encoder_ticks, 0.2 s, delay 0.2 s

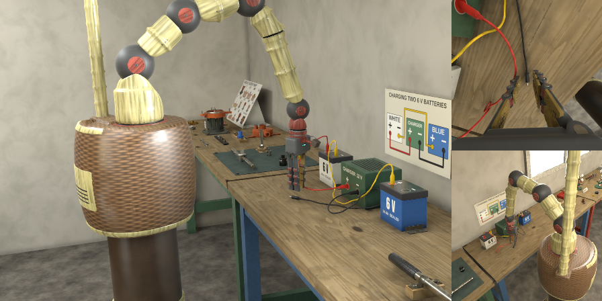R joints 20 50 20 93 5 18 -128, 554 -185 62, -1 3 -100, -97 -22 0, 29. Torso joints 429. Base. Camera -697 -1695 643, 52 83 -22, 84 -54 -6
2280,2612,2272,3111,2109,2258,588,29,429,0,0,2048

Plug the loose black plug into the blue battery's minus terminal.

2282,2655,2283,3078,2133,2240,550,23,429,0,0,2048
